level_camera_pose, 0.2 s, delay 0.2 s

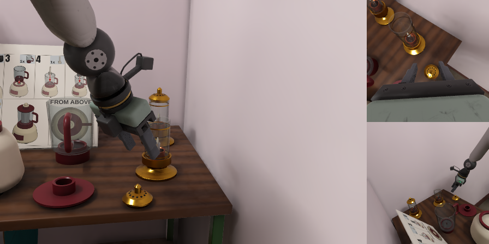R -71 245 629, 32 85 41, 79 0 -62, 55. Camera 1106, 2 29 96, 100 -5 0
R482561407532585541579500438055

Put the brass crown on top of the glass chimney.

R482571403535586538573500432055
